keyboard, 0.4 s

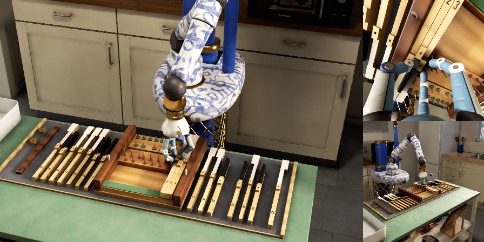R -11 1117 1480, 2 100 -10, -96 5 29, 26, tips 0 -20 144, 17 12 145, -19 12 146. Base. Camera 1197, 0 55 83, 100 -1 0

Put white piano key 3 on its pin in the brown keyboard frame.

> a28 r28 w6 i1 j1 x5 thumb 0 8 -2 index -7 -5 -3 middle 7 -4 -2
